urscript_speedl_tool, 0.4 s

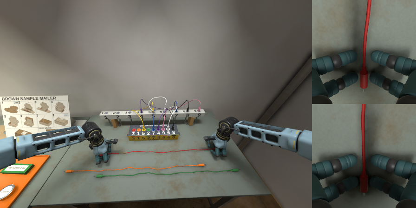R 344 599 347, -4 100 0, -6 0 100, 17, tips 19 -16 109, 19 16 109, -19 16 109, -19 -17 109. L -286 599 313, 4 100 1, 19 0 -98, 16, tips 19 16 109, 19 -16 109, -19 -16 109, -19 16 109. Base. Camera 1393, 0 59 81, 100 0 0

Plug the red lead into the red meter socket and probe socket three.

speedl(in_tool([0.000, -0.002, 0.007, 0.00, 0.00, 0.00]), a=5) # right
rq_move(238) # right
set_thumb([0.000, 0.014, 0.000]) # right
set_index([0.000, -0.014, 0.000]) # right
set_middle([0.000, -0.012, -0.001]) # right
set_ring([0.000, 0.012, 0.000]) # right
speedl(in_tool([-0.001, 0.001, 0.008, 0.00, 0.00, 0.00]), a=5) # left
rq_move(239) # left
set_thumb([0.000, -0.012, 0.000]) # left
set_index([0.000, 0.012, 0.000]) # left
set_middle([0.000, 0.012, -0.001]) # left
set_ring([0.000, -0.012, -0.001]) # left
set_base([0.000, 0.000, 0.000])
